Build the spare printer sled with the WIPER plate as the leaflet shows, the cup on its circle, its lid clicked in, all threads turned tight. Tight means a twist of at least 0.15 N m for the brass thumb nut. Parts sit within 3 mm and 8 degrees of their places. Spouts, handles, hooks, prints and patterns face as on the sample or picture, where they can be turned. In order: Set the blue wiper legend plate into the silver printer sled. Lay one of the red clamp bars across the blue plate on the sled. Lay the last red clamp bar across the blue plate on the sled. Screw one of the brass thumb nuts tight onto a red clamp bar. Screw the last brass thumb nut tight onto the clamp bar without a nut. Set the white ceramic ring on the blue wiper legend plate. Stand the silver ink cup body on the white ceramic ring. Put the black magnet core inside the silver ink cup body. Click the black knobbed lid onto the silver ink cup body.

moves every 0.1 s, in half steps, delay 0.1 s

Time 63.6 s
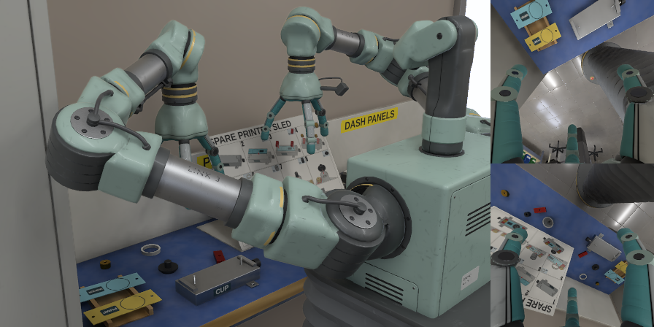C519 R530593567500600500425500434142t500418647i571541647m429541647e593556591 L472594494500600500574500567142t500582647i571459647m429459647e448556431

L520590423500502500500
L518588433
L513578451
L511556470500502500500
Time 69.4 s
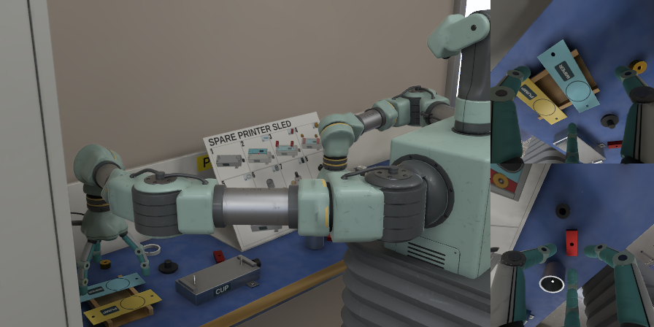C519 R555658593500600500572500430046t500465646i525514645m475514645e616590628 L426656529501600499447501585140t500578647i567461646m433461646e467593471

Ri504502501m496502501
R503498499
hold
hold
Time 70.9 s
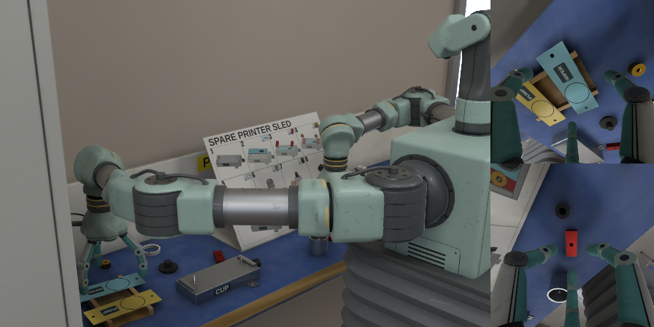C519 R555658593500600500572500431052t500466647i529517647m471517647e616590628 L426656529500600500447500585121t500560650i563463647m437463646e467593471

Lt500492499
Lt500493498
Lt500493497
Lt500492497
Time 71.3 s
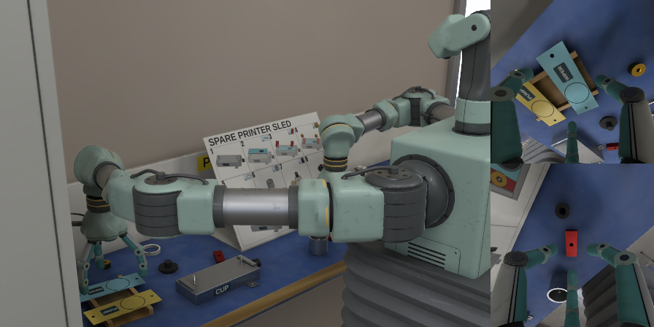C519 R555658593500600500572500431052t500466647i529517647m471517647e616590628 L426656529500600500447500585113t500547650i563463646m437463646e467593471

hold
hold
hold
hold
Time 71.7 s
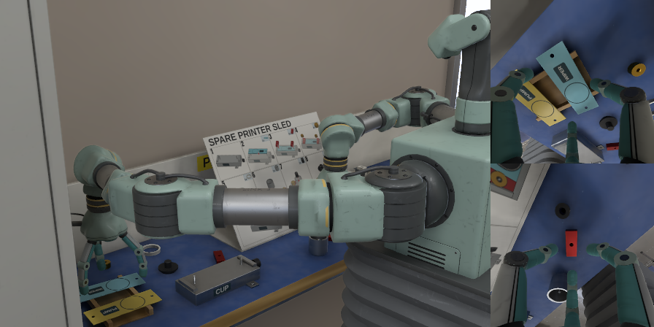C519 R555658593500600500572500431052t500466647i529517647m471517647e616590628 L426656529500600500447500585108t500540647i563463646m437463646e467593471

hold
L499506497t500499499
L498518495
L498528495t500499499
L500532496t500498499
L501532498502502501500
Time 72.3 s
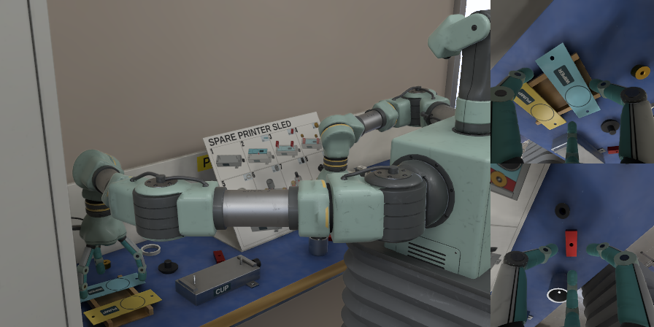C519 R555658593500600500572500431052t500466647i529517647m471517647e616590628 L425658529500600500447500585107t500538646i563463646m437463646e467594471

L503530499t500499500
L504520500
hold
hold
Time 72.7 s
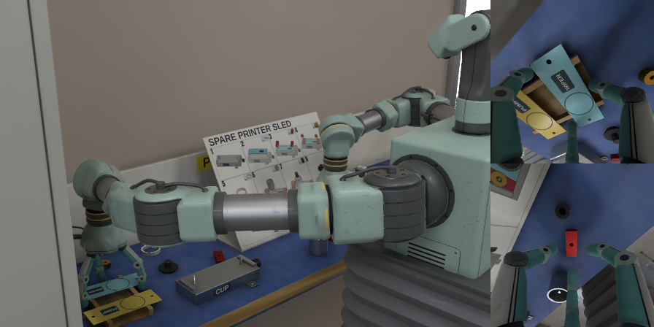C519 R555658593500600500572500431052t500466647i529517647m471517647e616590628 L425663529500600500448500585106t500537645i563463646m437463646e467597471

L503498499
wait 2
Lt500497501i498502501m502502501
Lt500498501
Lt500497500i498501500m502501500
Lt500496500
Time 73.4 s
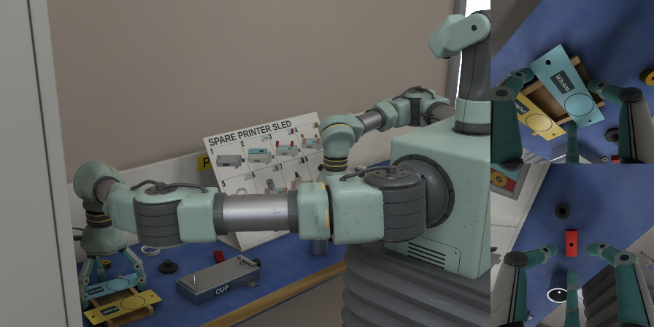C519 R555658593500600500572500431052t500466647i529517647m471517647e616590628 L425664529500600501448500585103t500535646i562465647m438465647e467597471

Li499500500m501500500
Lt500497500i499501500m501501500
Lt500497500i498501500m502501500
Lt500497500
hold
